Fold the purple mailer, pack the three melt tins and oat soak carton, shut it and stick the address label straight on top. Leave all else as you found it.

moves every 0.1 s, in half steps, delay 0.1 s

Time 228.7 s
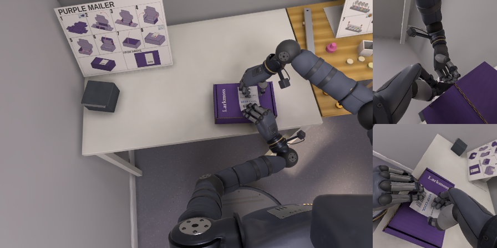C570 R548717357517598487402517503027t515524624i521565624m504567624r488568621l472573609e622672314 L544715342442534574512593466000t515462625i521452625m504448624r488454621l472451609e502706267

Ri500511502m500508503r499505502 L499494504t501496499i500500501m500502499
Ri500512502r499505502 L499490506t500501500i500499500m500499500r500499500l500499500
Ri500512502m499508503r499506502 L497488505t500502500i500499501m500498500r500497500l500497500
Ri500512502m499509503 L498490502t500502499i500496501m500497499r500496500l500496500
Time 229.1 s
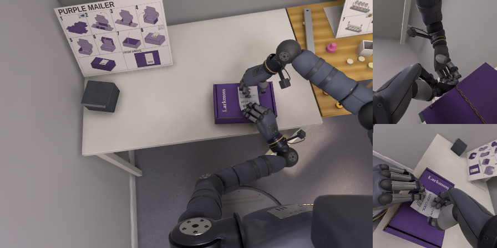C570 R548717357516598487402517503029t515524624i521567625m504568624r488569621l472573609e622672314 L543714343442534574512593466001t516466625i521451625m504447625r488454621l472450609e501706268

Ri500512501 L498496487t499501499i500496501m500496500r500495500l500495500
L500500469t498506498i500485500m500489500r500486500l500488500
Rm499509504r499506502 L502502460i500484502m500491501
Ri500511502m499509504 L503504456t494501498i500488500r500492500l500493500
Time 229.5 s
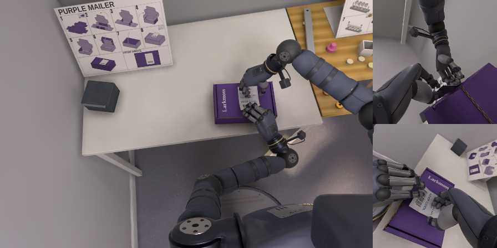C570 R548717357516598487401517503031t515524624i521571625m504569624r488570621l472573609e622672314 L543713339442534574512594467019t520475626i521444627m504439624r488443621l472441609e499707266

Rm499510504 L503502466t491498498i500495499r500494501l500494500
Ri500505501 Lt490498498
Ri499503501 L504502491t489497497m500499500
Ri499502500 Lt488497498r500499500
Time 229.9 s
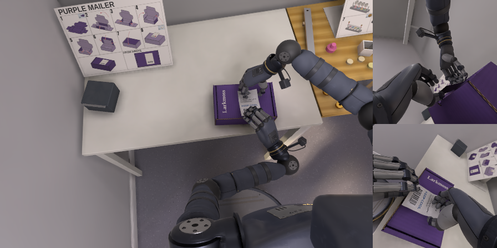C570 R548717357516598487401516503034t515524624i522576626m504569625r487571622l472573609e622673314 L543713335441533574512594468026t520476624i521435625m504436625r488435622l472434609e499708264

Ri499501500m499510503 Lt488496498
R507526504i498500500 L503502496t492500499i500504500m500504500r500505500l500504500
R507508504i498498500r500505500 L501500504t496501500i500505500l500505500
R512492500i498497500m499510504r500504500 L501500515t503502501i500505500m500505500r500506500l500505500
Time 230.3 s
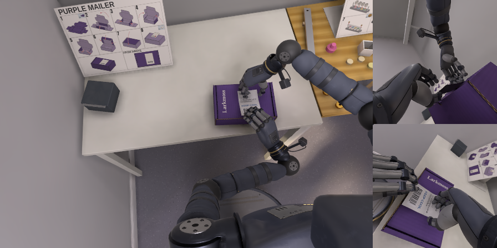C570 R548717357516598487401517503034t515524624i521576626m504570625r487572622l472573609e622672314 L543713334442533574512594467023t511474623i521437626m504437625r488437622l472435609e499708264

R525484497497500495500i500496500r500501500 L499502516t504502501i500506500m500505500r500506500l500505500
R539484487i501496499r500496499 L501504506t502501501i500505500m500505500r500506500l500505500
R555490480m500498499 L500504498i500506500m500505500r500506500l500505500
R562496478m501492497 L501504494i500506500m500505500r500505500l500505500
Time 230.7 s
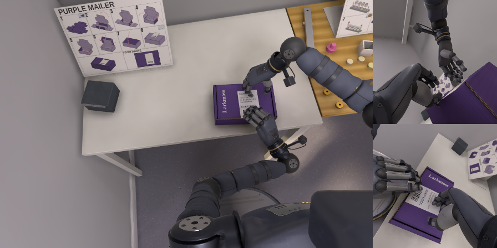C570 R554714355518597486402519503036t515524624i521571626m503579629r487573622l472573609e630672313 L543713337442534574512593466019t515477624i521444626m504443625r487445622l472442609e499707264

R555504482m501492497 L501506496i500505500m500505500l501505500
R542510486r500499500 L500508500t500495500i500502499m500501500
R522518492m500498499 L500508500t501490498i500504498m500501499
R507524497e507502495 L500506498t501487498i500506498m500502499
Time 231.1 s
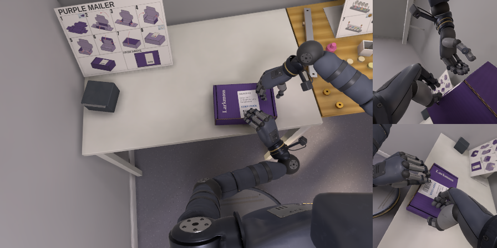C570 R565715352519597486402519503032t515524624i521570625m504571626r487571621l472573609e638673308 L543714336442534574512593466010t515473624i521449625m504447625r487449622l473447609e500708264

R502518500 Lt501488497i499506498m500503499
hold
L500502502t500501502i500497501m500500501
Lt500500502
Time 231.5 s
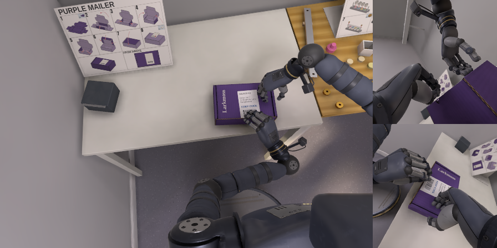C570 R565717352518597486402519503031t515524624i521570625m504569624r487570621l472573609e638673308 L543715335442534574512593467000t515463622i520453624m504450624r487449622l473447609e500708264

Rm500501501r501501501 Lt500499502
Lt500495500
Rm500502502 L500500502495504497500t500506500i500487501m500489500r500486501l499489500e493506486
R502508500 L497498505485512493500t500508500i500485501m500486500r500487500e477512473
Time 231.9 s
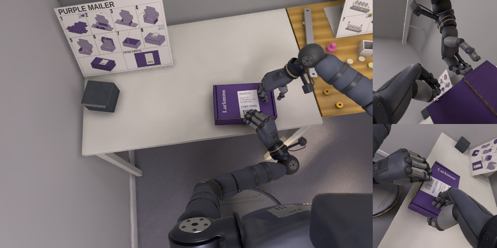C570 R565717352518597486402519503031t515524624i521570625m504569625r488570621l472573609e638673308 L543715336442534574512593466000t515463625i521450625m504449625r487449622l473447609e500708264

Rm499502502 L495496507480520488500i500488500r500490499l500492500
L494494509478522485500r500496499l500493500e457508481
Rm499503501r499501500 L496494509476522487500
L496496509476522487500t500501500
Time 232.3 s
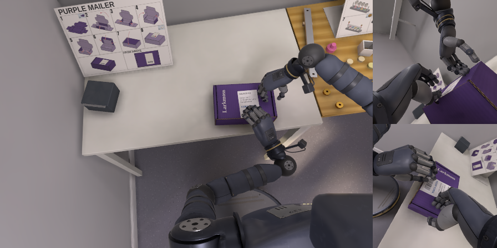C570 R565717352518597486402518503030t515524624i521570625m504568625r488570622l472573609e638673308 L543715337456550575514586451020t515470624i521436626m504435625r487436622l472435609e491710258

Rr499502500 L496496509478522487500
Rm500504502 L494498509478520485500
L494498511476520485500
L496496511476522487500
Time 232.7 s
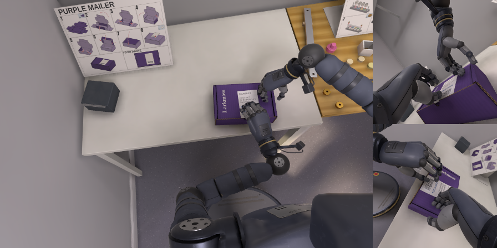C570 R565717352518597486402518503031t515524624i521570625m504569625r487570621l472573609e638673308 L543714339471564571513576437021t515471624i521436626m504435625r487435622l472433609e485710257

L496496511478522487500
Rm499505502 L494500511478520485500
L496504509482516488500
L499508506491510494500
